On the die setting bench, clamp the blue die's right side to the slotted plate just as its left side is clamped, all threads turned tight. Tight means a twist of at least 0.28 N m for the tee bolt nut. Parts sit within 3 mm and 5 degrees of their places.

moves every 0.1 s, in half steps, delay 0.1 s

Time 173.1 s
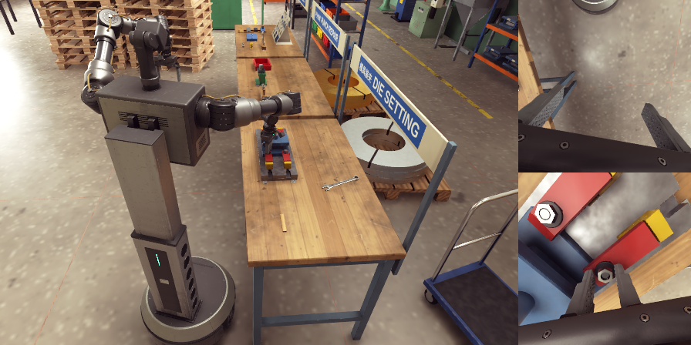C538 R518765638500600500471500404028e539665589 L381679681500600500403500523110e337598638

R500500500500378500500
R500500500500378500500
R500500500500378500500e494474512
R500500500500378500500
R500498500500378500500
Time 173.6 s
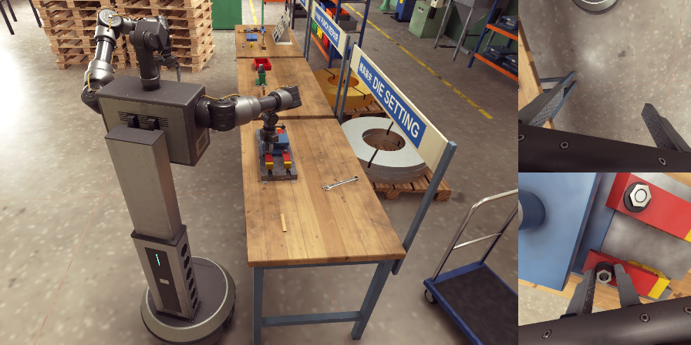C538 R519765638500600500579500438028e537659592 L381679681500600500403500523110e337598638

R500498500500378500500
R498500500500376500500
R500500500500376500500e496492506
R500500498500378500500e502502498
R500498498500378500500e504506496
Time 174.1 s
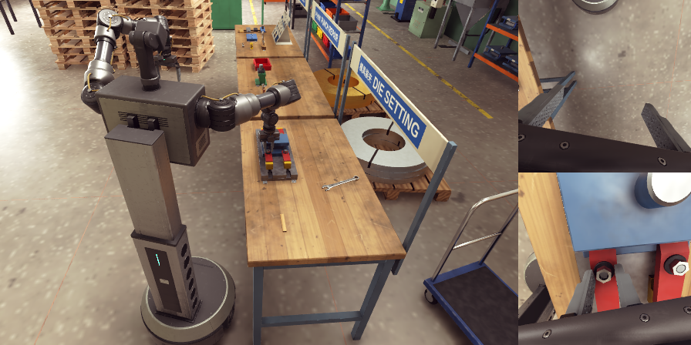C538 R518765638500600500595500531028e536655594 L381679681500600500403500523110e337598638

R500500500500384500500e502502496
R500500500500424500500
R500500500500470500482
hold
hold
